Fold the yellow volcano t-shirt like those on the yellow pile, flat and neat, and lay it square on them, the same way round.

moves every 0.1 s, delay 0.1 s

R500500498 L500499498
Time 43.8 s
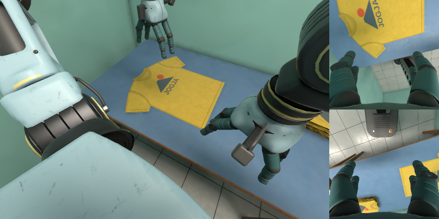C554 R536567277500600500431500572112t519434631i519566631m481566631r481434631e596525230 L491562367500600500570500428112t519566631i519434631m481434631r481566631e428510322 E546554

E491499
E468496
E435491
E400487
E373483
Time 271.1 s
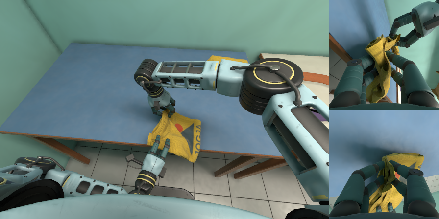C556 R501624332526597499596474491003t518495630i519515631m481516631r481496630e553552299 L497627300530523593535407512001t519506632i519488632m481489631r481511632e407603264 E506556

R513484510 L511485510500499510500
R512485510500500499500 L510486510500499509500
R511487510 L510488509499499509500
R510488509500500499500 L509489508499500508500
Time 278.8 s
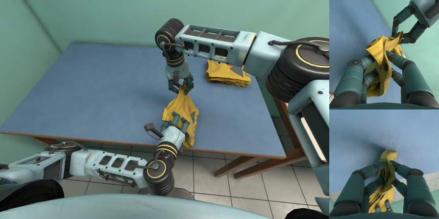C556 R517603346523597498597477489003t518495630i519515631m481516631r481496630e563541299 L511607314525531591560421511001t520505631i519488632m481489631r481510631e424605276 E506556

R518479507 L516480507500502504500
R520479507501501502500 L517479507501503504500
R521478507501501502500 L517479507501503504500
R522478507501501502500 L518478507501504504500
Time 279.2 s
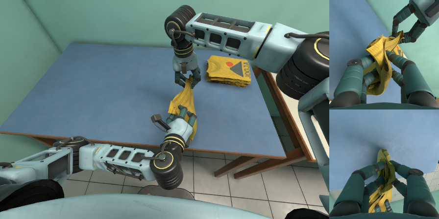C556 R524596349521598498597479487003t518495630i519515631m481516631r481496630e569538298 L517600317526532591564423509001t520505631i519488632m481489631r481510631e431604281 E506556

R523476507500501502500 L519477507501504503500
R525475507500502503500 L521476507501505503500
R526475507 L522476506501505503500
R527477506501501503500 L523477505501505503500
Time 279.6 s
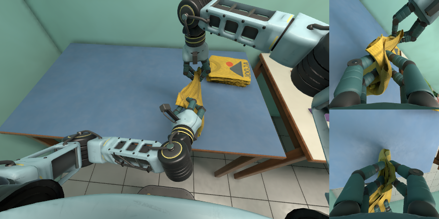C556 R531588352518598498597482486003t518495630i519515631m481516631r481496630e574535296 L523593320529533590567426505001t520505631i519488632m481489631r481510631e439602285 E506556

R528478504501501502500 L524478504501505503500
R528481502501501503500t501529479 L524481503501505503500
R528483501500502502500 L524484502501505502500
R528486500500502502500 L524487501501505502500
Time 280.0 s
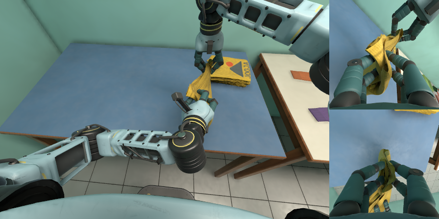C556 R540581354515599498598485485003t518495630i519515631m481516631r481496630e580533294 L531586322533533588569428501001t520505631i519488632m481489631r481510631e446599288 E506556

R527489499500502501500 L524489499500505501500e516486512
R527490498500502501500 L523490499500505500500e515482515
R527491497500502501500 L523491498500505500500e514482514
R528491497501502501500 L524491498500505500500e514482513
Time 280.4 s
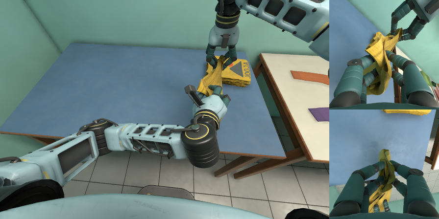C556 R549578354513599498598487482003t518495630i519515631m481516631r481496630e586532292 L539582322538533587570429497001t520505631i519488632m481489631r481510631e452594292 E506556

R527492497501502501500 L524492498500505500500e514481513
R527492497501502501500 L523492498500505500500e514483510
R526493497500502501500 L522493498500505500500e513487507
R525493498500502501500 L522494498500505500500e513486507
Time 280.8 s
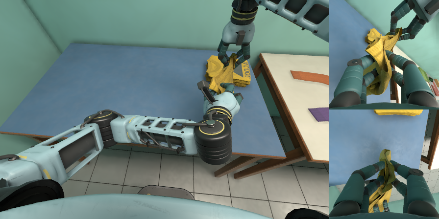C556 R558576353512599499597488480003t518495630i519515631m481516631r481496630e592531288 L547580322542533584570429493001t520505631i519488632m481489631r481510631e457589295 E506556

R524494497500502501500 L521494498500504500500t498468476e512483509
R523494497 L521495498500504500500e512484507
R523495497500502500500 L520495498500504500500m500542465e512487504
R522495497500502500500 L520496497500504500500e511486504
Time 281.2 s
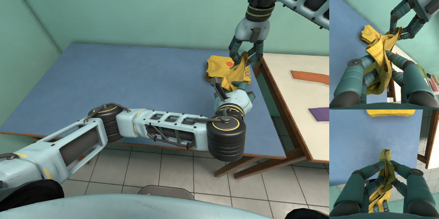C556 R567574353510599498597490478003t518495630i519515631m481516631r481496630e596531286 L555578321546533582569429490000t520505631i519489632m481489631r481510631e461584297 E506556

R522496497 L518497497500504500500e510483506
R520497497500502501500 L517497497
R519497497 L516497498500503500500
R517498497 L515497498500503500500
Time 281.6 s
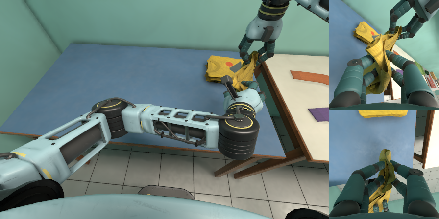C556 R574573352510600498597490476003t518495630i519515631m481516631r481496630e599531283 L562578321549533581569429488000t520505631i519489632m481489631r481510631e465580298 E506556

R517497497 L514498498500503500500
R515498498500501500500 L513498497500503500500
R513498498 L512499497501503500500e507491502
R512499498 L510499498e506488504
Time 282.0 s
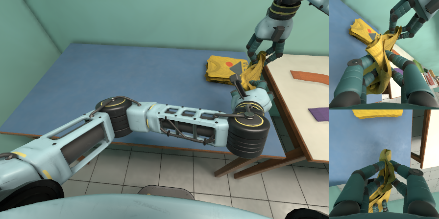C556 R580573352509600498596491475003t518495630i519515631m481516631r481496630e601532282 L567577321551533579568428486000t520505631i519489632m481489631r481510631e468578298 E506556

R510499498501501500500 L508499498e504486505
L505499498500501500500
hold
hold
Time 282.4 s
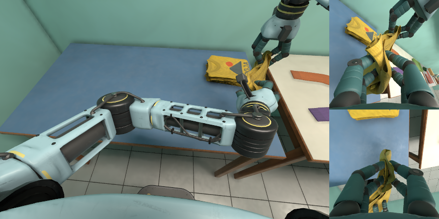C556 R583573351509600498596491475003t518496630i519515631m481516631r481496630e602532281 L570577320553533579568429484000t520505631i519489632m481489631r481510631e469575299 E506556

hold
R499499499
hold
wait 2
R498498498 L497499498
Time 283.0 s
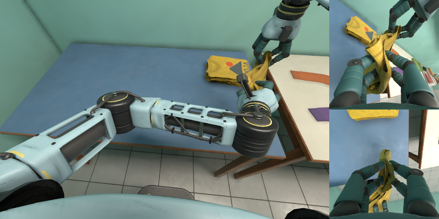C556 R583573351509600499596491475003t518496630i519515631m481516631r481496630e602532281 L570577320553533578568428484000t520505631i519489632m481489631r481510631e469575299 E506556

hold
hold
hold
hold
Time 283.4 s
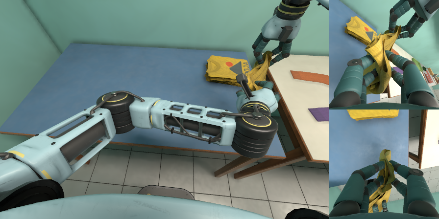C556 R583572351509600499596491475003t518496630i519515631m481516631r481496630e603532281 L570577320553533578568428484000t520505631i519489632m481489631r481510631e469575299 E506556

hold
L498499499 B502499500
B508496501
B517491502
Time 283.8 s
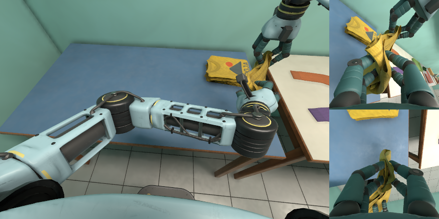C556 R583572351509600499596491474003t518496630i519515631m481516631r481496630e603532281 L570577321553533578568428484000t520505631i519489632m481489631r481510631e469575300 E506556

B526487503
B534482503
B541479504
B548476505
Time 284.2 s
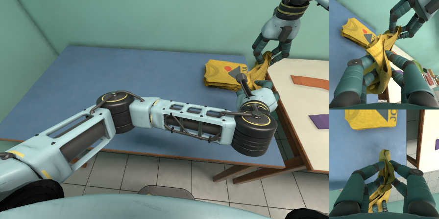C556 R583573352509600498596491474003t518496630i519515631m481516631r481496630e603532281 L570577321553533578568428484000t520505631i519489632m481489631r481510631e469575299 E506556

B552474505
B555472505
B556471506
B557471506
